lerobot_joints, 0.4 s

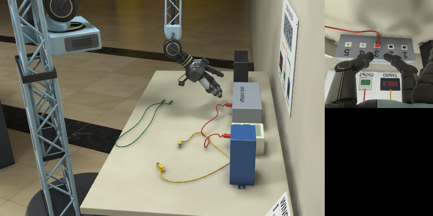R joints 18 55 -10 129 -2 -47 -77, 624 -310 891, 60 -36 -72, 52 85 1, 23, tips 0 -24 176, 30 125 157, 0 22 178, -30 124 157. Torso joints 652. Base. Camera -224 -1783 1579, 33 85 -41, 92 -39 -5
{"j1.pos": 17.9, "j2.pos": 54.6, "j3.pos": -10.5, "j4.pos": 128.8, "j5.pos": -1.9, "j6.pos": -46.6, "j7.pos": -77.4, "grip.pos": 15, "thumb_x.pos": 0.0, "thumb_y.pos": -24.4, "thumb_z.pos": 175.8, "index_x.pos": 30.3, "index_y.pos": 124.6, "index_z.pos": 156.8, "middle_x.pos": 0.0, "middle_y.pos": 22.3, "middle_z.pos": 178.0, "ring_x.pos": -30.3, "ring_y.pos": 124.4, "ring_z.pos": 157.0, "t1.pos": 652.4, "forward.pos": 0.0, "left.pos": 0.0, "turn_left.pos": 0.0}

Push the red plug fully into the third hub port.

{"j1.pos": 16.9, "j2.pos": 58.4, "j3.pos": -10.8, "j4.pos": 127.6, "j5.pos": 1.5, "j6.pos": -51.9, "j7.pos": -77.1, "grip.pos": 16, "thumb_x.pos": 0.0, "thumb_y.pos": -24.3, "thumb_z.pos": 175.1, "index_x.pos": 30.3, "index_y.pos": 124.5, "index_z.pos": 156.8, "middle_x.pos": 0.0, "middle_y.pos": 22.3, "middle_z.pos": 178.0, "ring_x.pos": -30.3, "ring_y.pos": 124.3, "ring_z.pos": 157.1, "t1.pos": 652.4, "forward.pos": 0.0, "left.pos": 0.0, "turn_left.pos": 0.0}
